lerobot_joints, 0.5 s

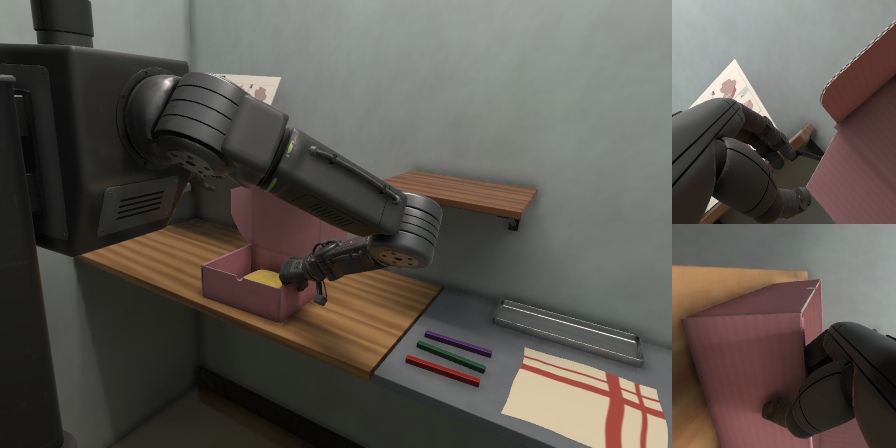R joints 54 47 -93 92 -54 11 61, 505 -93 68, 61 24 -76, -22 97 13, 5, tips 13 29 104, 16 47 106, 2 45 105, -10 46 102, -24 40 92. L joints 43 60 -68 126 -26 -57 90, 549 184 284, 74 -7 -66, -66 8 -75, 26, tips 13 -20 104, 18 -59 105, 3 -58 105, -10 -59 102, -23 -61 92. Torso joints 822. Base. Camera -332 -563 528, 87 39 -29, 42 -90 7
{"right_j1.pos": 53.6, "right_j2.pos": 46.7, "right_j3.pos": -93.0, "right_j4.pos": 92.0, "right_j5.pos": -54.3, "right_j6.pos": 11.4, "right_j7.pos": 60.8, "right_grip.pos": 6, "right_thumb_x.pos": 12.8, "right_thumb_y.pos": 28.8, "right_thumb_z.pos": 104.1, "right_index_x.pos": 16.5, "right_index_y.pos": 46.7, "right_index_z.pos": 105.8, "right_middle_x.pos": 2.5, "right_middle_y.pos": 45.2, "right_middle_z.pos": 105.0, "right_ring_x.pos": -10.3, "right_ring_y.pos": 45.6, "right_ring_z.pos": 102.0, "right_little_x.pos": -23.7, "right_little_y.pos": 40.4, "right_little_z.pos": 92.1, "left_j1.pos": 42.8, "left_j2.pos": 59.9, "left_j3.pos": -68.2, "left_j4.pos": 126.3, "left_j5.pos": -26.3, "left_j6.pos": -56.8, "left_j7.pos": 89.7, "left_grip.pos": 32, "left_thumb_x.pos": 12.8, "left_thumb_y.pos": -20.0, "left_thumb_z.pos": 104.2, "left_index_x.pos": 17.7, "left_index_y.pos": -58.7, "left_index_z.pos": 105.1, "left_middle_x.pos": 3.4, "left_middle_y.pos": -58.4, "left_middle_z.pos": 105.3, "left_ring_x.pos": -10.3, "left_ring_y.pos": -59.0, "left_ring_z.pos": 101.9, "left_little_x.pos": -22.5, "left_little_y.pos": -60.6, "left_little_z.pos": 91.5, "t1.pos": 821.5, "forward.pos": 0.0, "left.pos": 0.0, "turn_left.pos": 0.0}

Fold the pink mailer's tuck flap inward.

{"right_j1.pos": 53.3, "right_j2.pos": 46.7, "right_j3.pos": -92.6, "right_j4.pos": 92.0, "right_j5.pos": -54.2, "right_j6.pos": 11.6, "right_j7.pos": 60.5, "right_grip.pos": 17, "right_thumb_x.pos": 12.1, "right_thumb_y.pos": 23.3, "right_thumb_z.pos": 104.4, "right_index_x.pos": 16.5, "right_index_y.pos": 52.9, "right_index_z.pos": 106.0, "right_middle_x.pos": 0.7, "right_middle_y.pos": 51.3, "right_middle_z.pos": 105.5, "right_ring_x.pos": -10.3, "right_ring_y.pos": 51.9, "right_ring_z.pos": 102.1, "right_little_x.pos": -24.2, "right_little_y.pos": 46.2, "right_little_z.pos": 92.1, "left_j1.pos": 42.8, "left_j2.pos": 59.9, "left_j3.pos": -68.2, "left_j4.pos": 126.2, "left_j5.pos": -26.3, "left_j6.pos": -56.7, "left_j7.pos": 89.8, "left_grip.pos": 32, "left_thumb_x.pos": 13.0, "left_thumb_y.pos": -19.8, "left_thumb_z.pos": 104.2, "left_index_x.pos": 18.0, "left_index_y.pos": -58.2, "left_index_z.pos": 105.2, "left_middle_x.pos": 3.4, "left_middle_y.pos": -58.4, "left_middle_z.pos": 105.4, "left_ring_x.pos": -10.3, "left_ring_y.pos": -58.7, "left_ring_z.pos": 101.9, "left_little_x.pos": -22.6, "left_little_y.pos": -60.4, "left_little_z.pos": 91.5, "t1.pos": 821.6, "forward.pos": 0.0, "left.pos": 0.1, "turn_left.pos": 0.0}
